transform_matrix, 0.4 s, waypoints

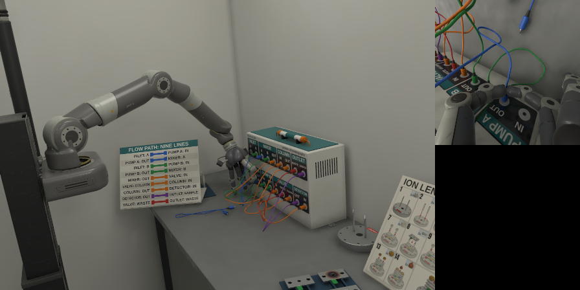R 765 74 81, 21 -49 -84, -9 85 -52, 0, tips 0 -14 158, 30 112 167, 0 7 160, -30 112 167. Base. Camera 29 -1414 689, 36 90 -25, 91 -40 -11
matrix: -0.974 -0.090 0.209 0.765 -0.185 0.849 -0.495 0.074 -0.133 -0.520 -0.844 0.081; gripper: 0.000; thumb: 0.000 -0.014 0.158; index: 0.030 0.112 0.167; middle: 0.000 0.007 0.160; ring: -0.030 0.112 0.167
base: 0.000 0.000 0.000

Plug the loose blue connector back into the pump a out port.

matrix: -0.971 -0.119 0.209 0.778 -0.209 0.848 -0.487 0.074 -0.119 -0.516 -0.848 0.080; thumb: 0.000 -0.007 0.154; index: 0.030 0.113 0.166; middle: 0.000 -0.003 0.154; ring: -0.030 0.114 0.166
